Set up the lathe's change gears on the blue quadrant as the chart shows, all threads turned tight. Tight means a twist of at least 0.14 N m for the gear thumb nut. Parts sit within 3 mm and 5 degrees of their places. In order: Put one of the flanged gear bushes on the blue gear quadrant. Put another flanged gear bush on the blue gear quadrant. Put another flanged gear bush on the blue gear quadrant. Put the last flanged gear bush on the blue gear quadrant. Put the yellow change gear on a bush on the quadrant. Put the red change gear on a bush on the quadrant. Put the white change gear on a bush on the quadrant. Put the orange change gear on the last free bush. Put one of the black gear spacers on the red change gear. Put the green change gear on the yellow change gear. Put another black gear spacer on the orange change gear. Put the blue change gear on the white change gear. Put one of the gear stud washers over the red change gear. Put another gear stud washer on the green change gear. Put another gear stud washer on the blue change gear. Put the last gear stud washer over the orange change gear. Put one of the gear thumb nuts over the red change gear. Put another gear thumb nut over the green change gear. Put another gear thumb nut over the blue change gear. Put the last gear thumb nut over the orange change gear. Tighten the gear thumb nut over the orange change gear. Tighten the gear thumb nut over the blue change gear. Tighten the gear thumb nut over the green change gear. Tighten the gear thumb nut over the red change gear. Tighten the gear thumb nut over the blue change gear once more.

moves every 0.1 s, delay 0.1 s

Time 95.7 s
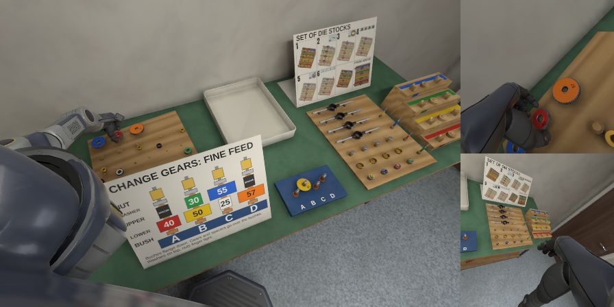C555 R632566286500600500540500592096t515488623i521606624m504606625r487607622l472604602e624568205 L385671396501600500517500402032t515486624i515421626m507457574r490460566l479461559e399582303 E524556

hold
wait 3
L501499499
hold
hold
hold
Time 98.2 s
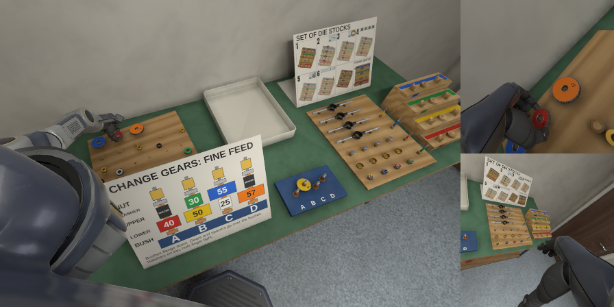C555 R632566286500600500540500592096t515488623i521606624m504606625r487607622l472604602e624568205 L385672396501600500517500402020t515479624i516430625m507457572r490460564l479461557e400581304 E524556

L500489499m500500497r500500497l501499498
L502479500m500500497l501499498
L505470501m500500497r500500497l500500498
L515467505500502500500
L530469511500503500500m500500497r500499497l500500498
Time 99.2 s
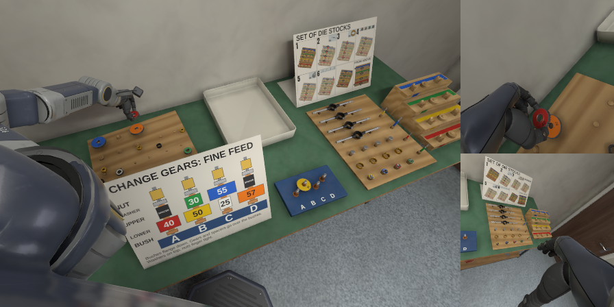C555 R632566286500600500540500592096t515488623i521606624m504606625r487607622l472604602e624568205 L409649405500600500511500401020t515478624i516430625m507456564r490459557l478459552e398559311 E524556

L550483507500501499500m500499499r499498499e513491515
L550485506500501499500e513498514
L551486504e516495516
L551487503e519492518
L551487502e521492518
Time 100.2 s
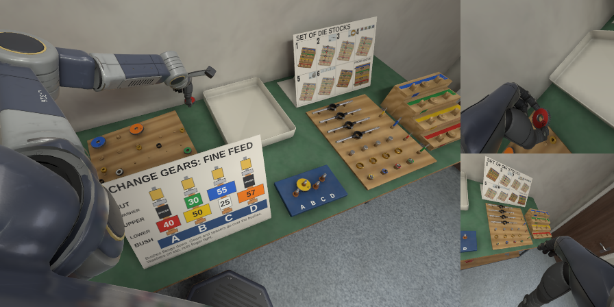C555 R632566285500600500540500592096t515488623i521606624m504606625r487607622l472604602e624568205 L465635408501600500511500401021t516478624i516430625m507455563r490457556l478458551e417549329 E524556

L551494490500499500500e531500515
L551495488500498500500e533501514
L551496486500498500500e535503513
L550497485501498500500e536502511
L549499482500498500500e536504509
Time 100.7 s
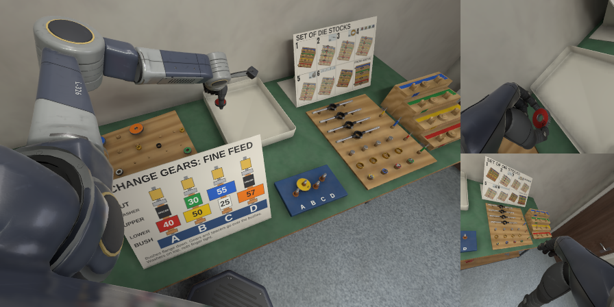C555 R632566285500600500540500592096t515488623i521606624m504606625r487607622l472604602e624568205 L494633403500600500514500401021t516478624i516430625m507455563r490457556l478458551e434548337 E524556

L548500479500498500500e536505507
L547501477500498500500e537505505
L545502475500498500500e539507504
L544504473500498500500e538507501
L542505471500498500500e539507499
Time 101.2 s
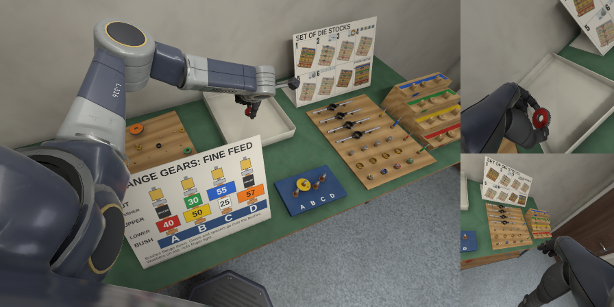C555 R632566285500600500540500592096t515488623i521606624m504606625r487607622l472604602e624569205 L520634391500600500518500402021t516478624i516430625m507455563r490457556l478458551e454551340 E524556

L540507467e538509497
L538508465500499500500e537511495
L535510463e535510493
L532512461e531512492
L528513459e531510490
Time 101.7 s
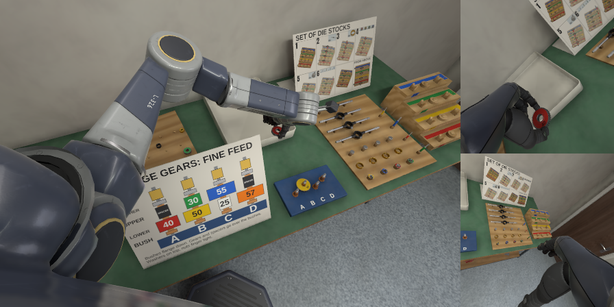C555 R632566285500600500540500592096t515488623i521606624m504606625r487607622l472604602e624568205 L541639372500600500520500402021t516478624i516430625m507455563r490457556l478458551e473555339 E524556

L524515456500501499500
L521516455
L516519453500502500500
L513518453500503500500e522512488
L508517456500504500500e519510489
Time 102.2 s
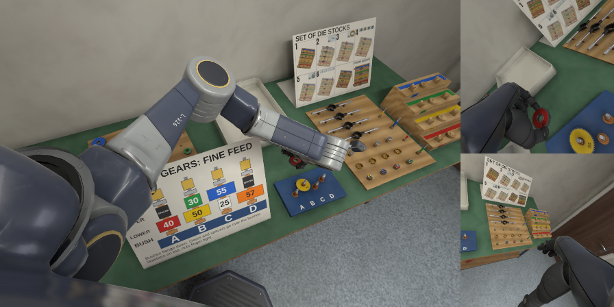C555 R632567285500600500540500592096t515488623i521606624m504606625r487607622l472604602e623569205 L554649348500600500518500402021t516478624i516430625m507455563r490457556l478458551e488563333 E524556

L504515462500504500500e513511491
L501512471e511508492
L499508480499502500500
L499504488
L499502495
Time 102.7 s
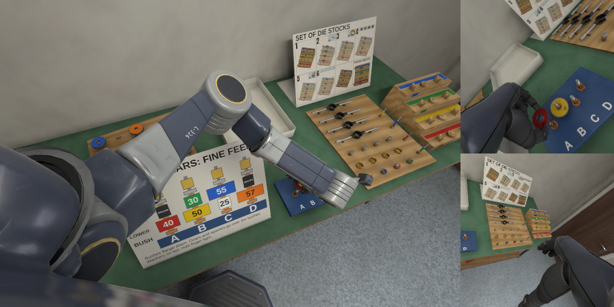C555 R632566286500600500540500592096t515488623i521606624m504606625r487607622l472604602e624568205 L556655332500600500513500401021t516478624i516430625m507455563r490457556l478458551e495567329 E524556

hold
hold
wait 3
L497499500
hold
hold
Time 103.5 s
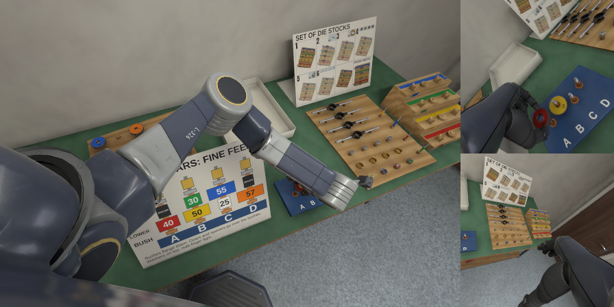C555 R632566286500600500540500592096t515488623i521606624m504606625r487607622l472604602e624568205 L556656332500600500513500401021t516478624i516430625m507455563r490457556l478458551e495567328 E524556

hold
L498503500501500500500t503486497
L498506500
L498507500
L498507500
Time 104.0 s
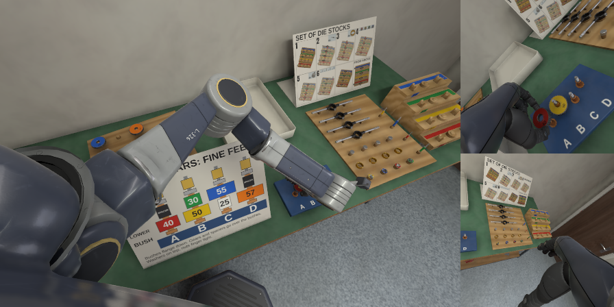C555 R632566286500600500540500592096t515488623i521606624m504606625r487607622l472604602e624568205 L556658332500600500513500401021t517478624i516430625m507455563r490457556l478458551e495568328 E524556

L498507499
L499507499
L499509499t500486497
L499510499
L499508500
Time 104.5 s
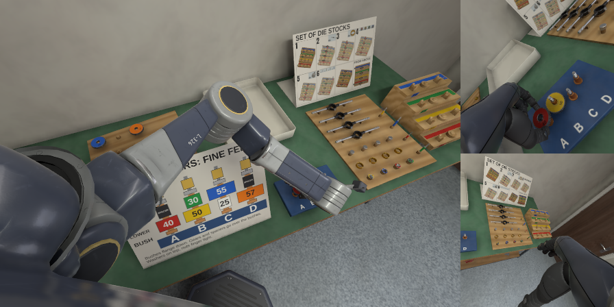C555 R632566286500600500540500592096t515488623i521606624m504606625r487607622l472604602e624568205 L556663332500600500513500401021t517478624i516430625m507455563r490457556l478458551e495571327 E524556

L499506500
L498507500
L498508499e503503497
L499508499e503501497
L499507500
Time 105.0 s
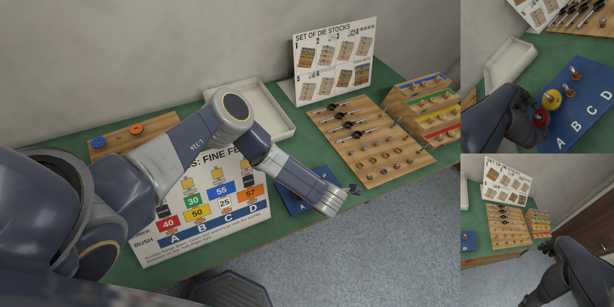C555 R632566286500600500540500592096t515488623i521606624m504606625r487607622l472604602e624568205 L556667332500600500513500401021t516478624i516430625m507455563r490457556l478458551e496574325 E524556

L499505499
L499503499
hold
hold
hold
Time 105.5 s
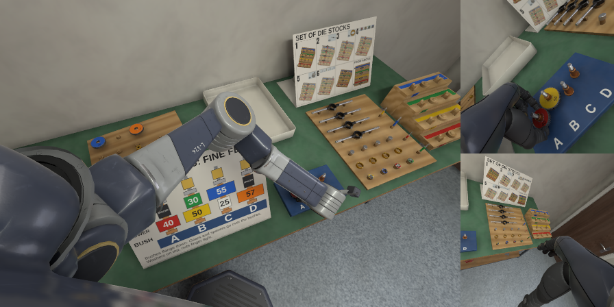C555 R632566286500600500540500592096t515488623i521606624m504606625r487607622l472604602e624568205 L556669332500600500513500401021t516478624i516430625m507455563r490457556l478458551e497575324 E524556

hold
hold
hold
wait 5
Lt500491499i500510498
Lt500498500i500502500
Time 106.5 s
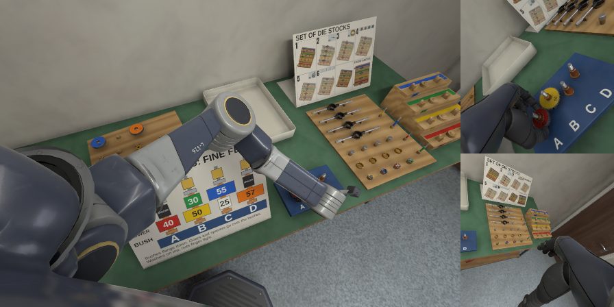C555 R632566286500600500540500592096t515488623i521606624m504606625r487607622l472604602e624568205 L556669332500600500513500401021t516478624i516430625m507455563r490457556l478458551e497575324 E524556

Lt500501500i500499500
Lt500502500i501498500
Lt500503500i500497500
Lt500503500i500497500
Li500496500m500501502r500501502l500501502
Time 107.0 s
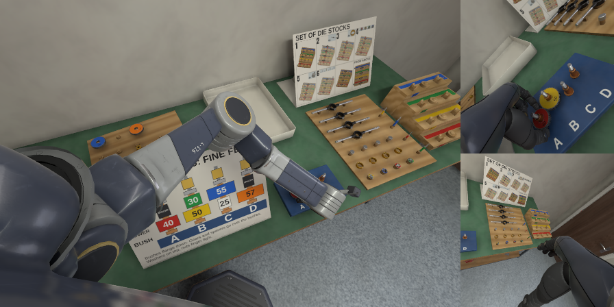C555 R632566286500600500540500592096t515488623i521606624m504606625r487607622l472604602e624568205 L556669332500600500513500401026t516481624i515426626m507455563r490457556l478458551e497575324 E524556

Lm500501506r500502504
Lr501503505l501502505
Lm500500506r500501506l500501504
L499498499t499500500m500500506l500500503
L499492499r500499503l500500502
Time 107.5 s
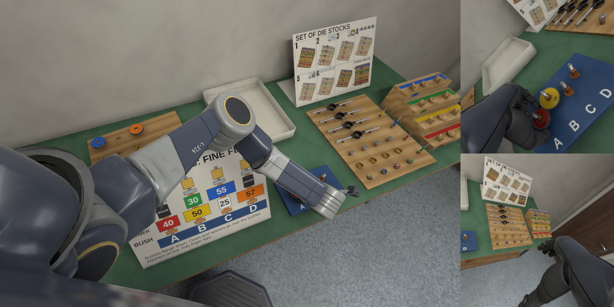C555 R632566286500600500540500592096t515488623i521606624m504606625r487607622l472604602e624568205 L556669332500600500513500401028t516483624i515423626m507456570r490460563l478460556e497575324 E524556

L498483500r500500502
L498473500r500500502l501500502
L499464504500501500500e493478511
L500458515500502500500m500500501e490473513
L500457526500504500500l500501501e486471514
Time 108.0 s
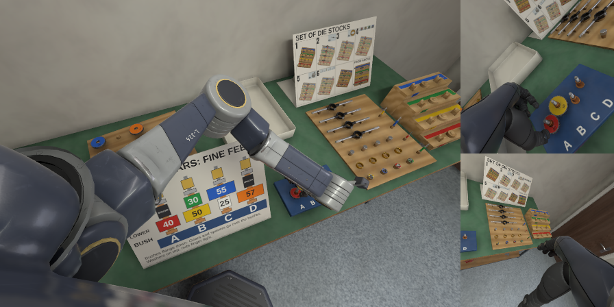C555 R632566286500600500540500592096t515488623i521606624m504606625r487607622l472604602e624568205 L556656334500600501512500401028t515483624i515423626m507456574r490459566l479460559e494569328 E524556

L497458532500506500500e480472515
L493460534499508500500e475472515
L488462535500509500500e471472514
L483464536500510500500
L476469535500511500500
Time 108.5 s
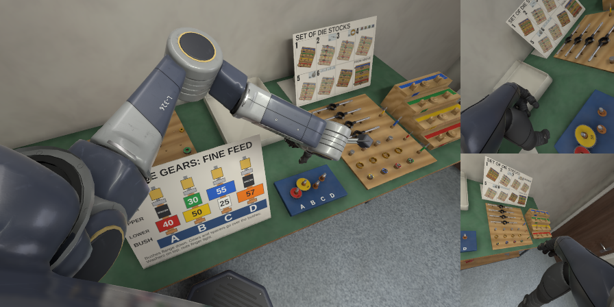C555 R632566286500600500540500592096t515488623i521606624m504606625r487607622l472604602e624568205 L553634352500600501498501400028t515483624i515423626m507456574r490459566l478461560e482553336 E524556

L470473534500512500500e455479509
L464479532500513500500e450481506
L458484528500514500500e447483502
L454490524500514499500e445487498
L451495520500514499500e446492494
